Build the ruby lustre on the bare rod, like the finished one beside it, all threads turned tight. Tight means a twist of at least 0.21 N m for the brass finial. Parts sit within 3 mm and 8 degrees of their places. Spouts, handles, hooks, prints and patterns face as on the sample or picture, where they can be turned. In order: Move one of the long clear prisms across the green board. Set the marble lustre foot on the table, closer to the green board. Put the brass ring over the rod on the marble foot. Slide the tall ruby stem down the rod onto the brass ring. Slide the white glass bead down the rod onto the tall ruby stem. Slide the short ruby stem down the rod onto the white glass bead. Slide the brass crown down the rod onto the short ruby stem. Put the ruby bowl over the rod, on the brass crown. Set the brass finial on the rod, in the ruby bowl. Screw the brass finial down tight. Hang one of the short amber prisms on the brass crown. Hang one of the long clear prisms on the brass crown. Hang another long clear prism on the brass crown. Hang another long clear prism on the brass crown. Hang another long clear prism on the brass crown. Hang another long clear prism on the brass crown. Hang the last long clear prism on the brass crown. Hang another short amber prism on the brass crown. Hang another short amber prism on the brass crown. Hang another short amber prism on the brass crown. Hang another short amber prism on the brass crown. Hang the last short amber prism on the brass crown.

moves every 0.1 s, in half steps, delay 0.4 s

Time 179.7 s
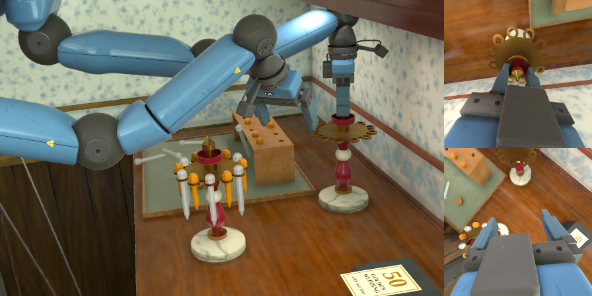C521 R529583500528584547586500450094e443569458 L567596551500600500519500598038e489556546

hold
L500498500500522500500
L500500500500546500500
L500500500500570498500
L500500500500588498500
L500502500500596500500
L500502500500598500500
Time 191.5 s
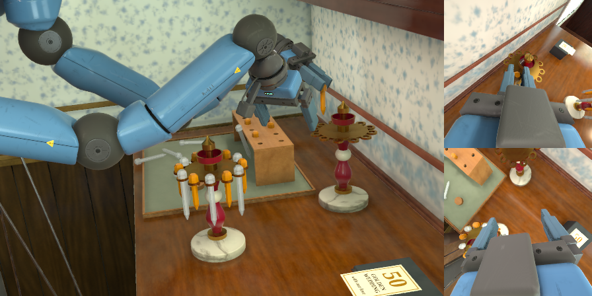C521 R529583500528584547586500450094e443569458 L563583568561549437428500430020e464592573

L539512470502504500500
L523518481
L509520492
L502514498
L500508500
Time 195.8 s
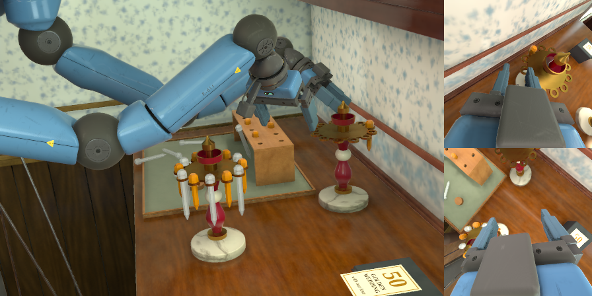C521 R529583500527584547586500450094e443569458 L571599576565559452443495418037e465592571

L418510568501466516500
L416512568501468516500
L414514567503468516500
L411516565503466516500
L411518565501466516500
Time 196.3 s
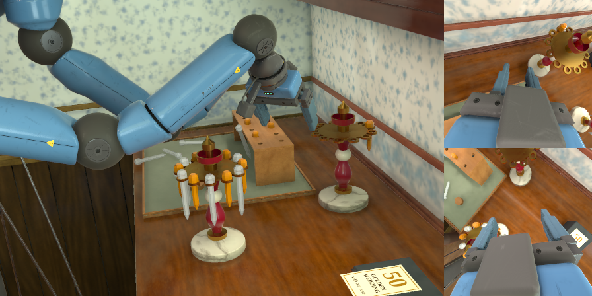C521 R529583500527584547586500450094e443569458 L551602596568569475474491404037e453602574

L411520563501466516500
L412524559503468516500
L412528557503468516500
L413534554501466516500
L414540550501466516500
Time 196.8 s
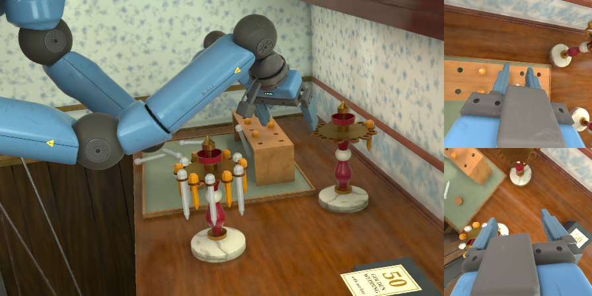C521 R529583500528584547586500450094e443569458 L527606615561579498508491401037e443609575

L419548543502466518500
L424556538503468516500
L429564531503468514500
L435568521501470514500
L448564515502476512500
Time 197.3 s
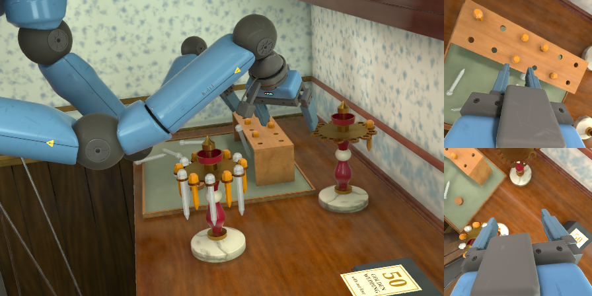C521 R529583500528584547586500450094e443569458 L502615630547587517540496409037e433614575

L461554508502482510500
L474538503502488508500
L486524503501492504500
hold
L498502500
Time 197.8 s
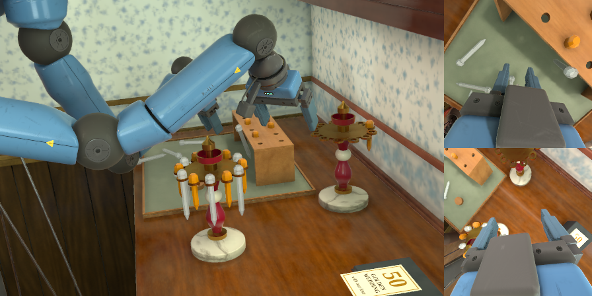C521 R529583500528584547586500450094e443569458 L484632638528591529564504424037e424620568

hold
hold
hold
hold
hold
hold
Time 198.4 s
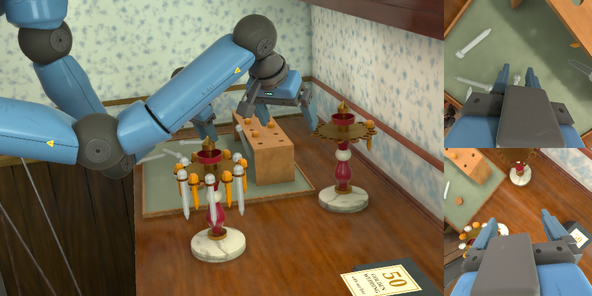C521 R529583500528584547586500450094e443569458 L480638639523592531569507428037e421621565

R500500500e498498500 Le500494498
Re496494499 L500500500e497488495
Re496492499 Le494482493
Re494490499 Le494480491
Re494488499 Le492476491
R498502500e491486498 Le492474489
Re491484498 Le492470489
R500500500e491480498 Le492466489
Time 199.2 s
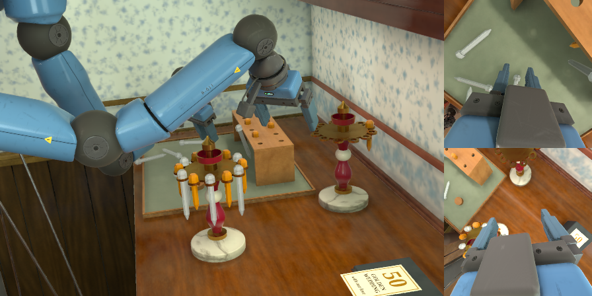C521 R529583500528584547586500450094e443568458 L480638639523592531569507428037e421619564

Re491478498 Le492464489
Re491478498 Le492464489
Re491478498 Le492464491
Re491478498 Le494464491
Re491476498 Le494464493
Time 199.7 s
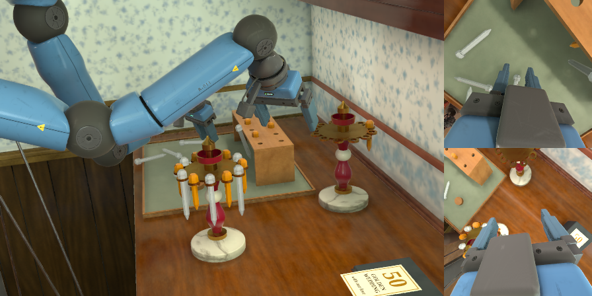C521 R529583500527584547586500450094e441563457 L480638639523592531569507428037e419611562

Re491476498 Le494462493
Re491474498 Le495462495
Re493472497 Le497462495
Re494474499 Le497462496
Re494478499 Le497468496
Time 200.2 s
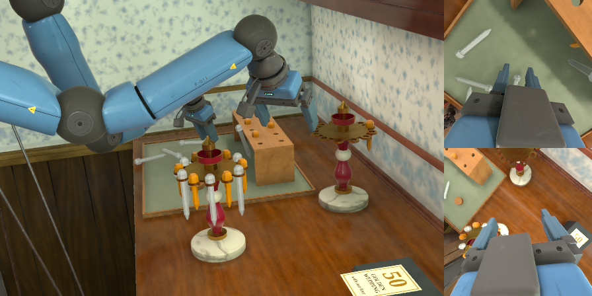C521 R529583500527584547586500450094e438557457 L480638639523592531569507428037e417601560

R500498500e496480499 Le498474498
Re498484498 Le500480498
Re498488498 Le500484498
L500498498
hold
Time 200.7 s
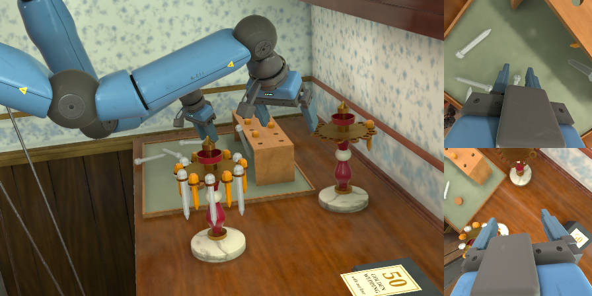C521 R529583500527584547586500450094e436550456 L480638639523592531569507428037e416590559

hold
hold
hold
L498498500498500502500
L498498498495500503500
L498500498491500506500
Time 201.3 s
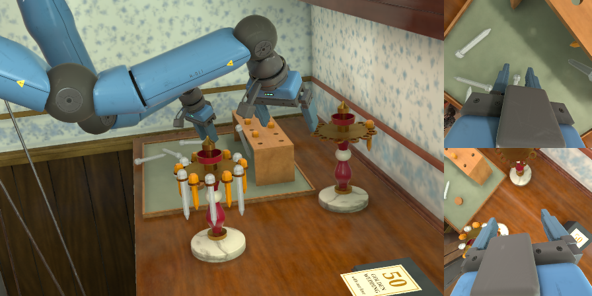C521 R529583500528584547586500450094e436547456 L480638638523592531569507428037e416587558

L498500498488500511500
L497500496483500516500
L495500495479498517500
L495500495477498519500
L494500493475500519500
L494500493475500519500
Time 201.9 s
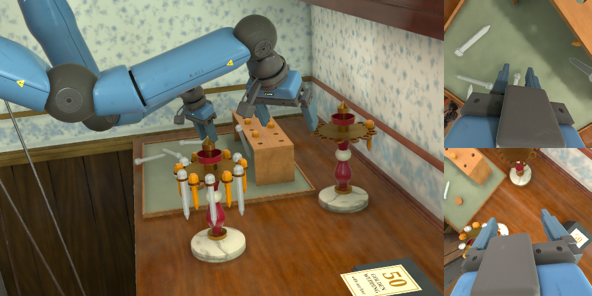C521 R529583500528584547586500450094e436547456 L480638638518595525569506428037e418586561

R498498498 L494498493477500517500
L497496495480500514500
L497498496486500513500
L498498498491500508500
L498498498495500503500
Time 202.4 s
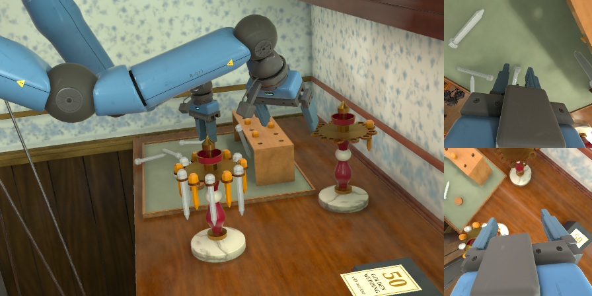C521 R529583500528584547586500450094e436547456 L478639637501600504569502427037e427580572

L498498498496500503500
hold
hold
L500500500
hold
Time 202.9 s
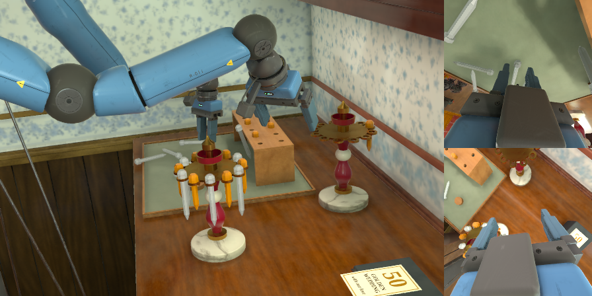C521 R529583500528584547586500450094e436547456 L478639636491599492568500427037e432575579

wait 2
L500508500
L500520498
L498534498500502500500
L498546498
L497546496
L497536496
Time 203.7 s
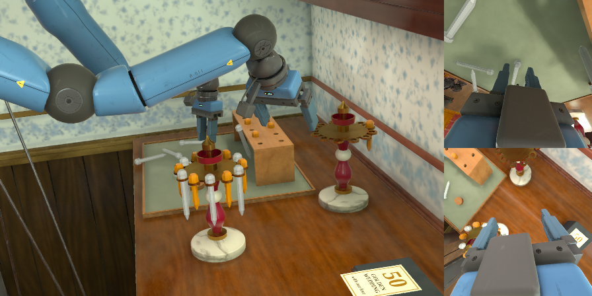C521 R529583500528584547586500450094e436547456 L478639636490599491568500427037e433575579

L497522496
L498510498
L498504500
hold
L500500500
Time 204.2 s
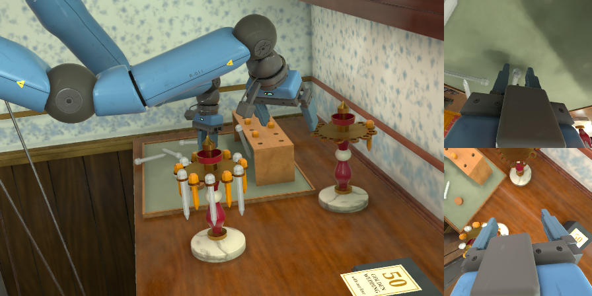C521 R529583500528584547586500450094e436547456 L477650635490599491568500426037e433574580

L500500498500500498471
hold
hold
hold
hold
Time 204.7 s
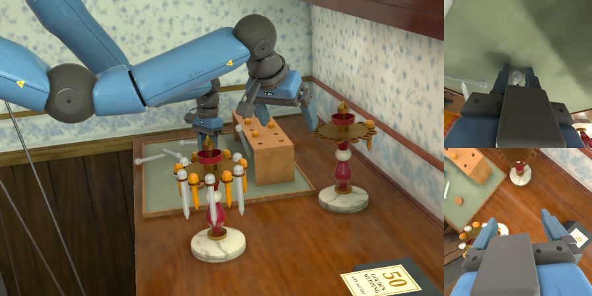C521 R529583500528584547586500450094e436547456 L477652635490599491568500426037e433574580

hold
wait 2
L500492500
L500482500
L505470495502502498500
L512456489501506494500
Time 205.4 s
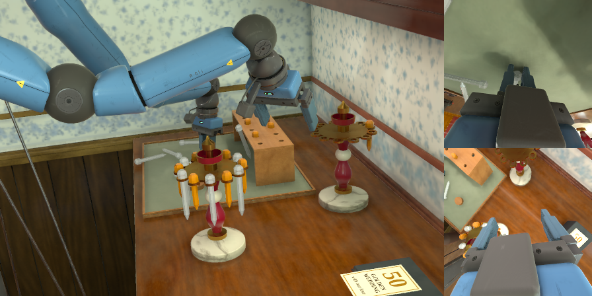C521 R529583500528584547586500450094e436547456 L477652635491599491568500426020e433574580

L521442483500510490500
L532430475501514485500
L542426467502518479500
L552426463503520475500
L557426460503522473500
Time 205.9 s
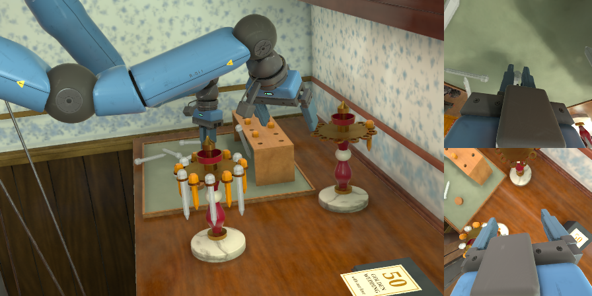C521 R529583500528584547586500450094e436547456 L479644633494600492565498424020e432576577

L561428459503522473500
L563432459503522473500
L565434458502522471500
L569436455504522471500
L569438455505520473500
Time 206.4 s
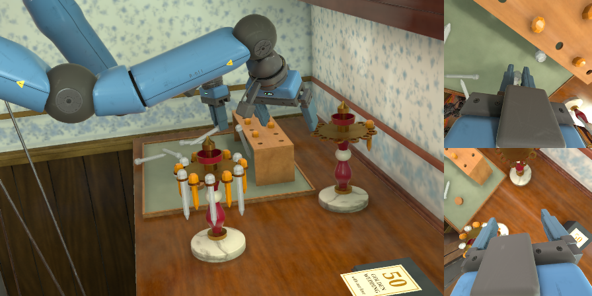C521 R529583500528584547586500450094e436547456 L492623624515599495549488413020e429580570

L570440455504520471500
L570440455504520471500
L570442453504520471500
L572444451504520469500
L571446449504518469500
